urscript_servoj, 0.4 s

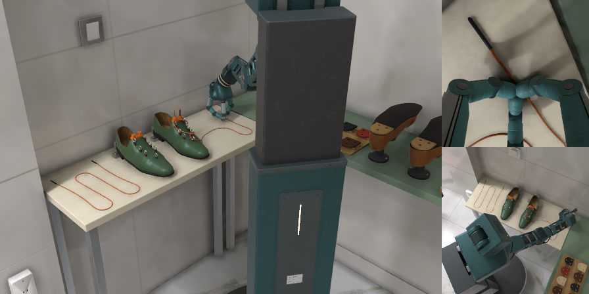R joints -1 44 41 37 -67 110, 635 71 -1, 1 0 -100, -48 -88 0, 0, tips 0 -7 138, 7 4 138, -7 4 138. Torso joints 672. Base. Camera -1230 386 934, 86 -14 -49, -17 -99 -1
servoj([-0.0177, 0.7678, 0.7211, 0.6475, -1.1752, 1.9285])
rq_move(255)
set_thumb([0.000, -0.007, 0.138])
set_index([0.007, 0.004, 0.138])
set_middle([-0.007, 0.004, 0.138])
set_torso([0.672])
set_base([0.000, 0.000, 0.0000])

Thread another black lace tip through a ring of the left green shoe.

servoj([-0.0170, 0.7590, 0.7585, 0.6379, -1.2023, 1.9492])
set_thumb([0.000, 0.002, 0.131])
set_index([-0.005, -0.003, 0.129])
set_middle([0.005, -0.003, 0.129])
set_base([0.000, 0.000, 0.0001])
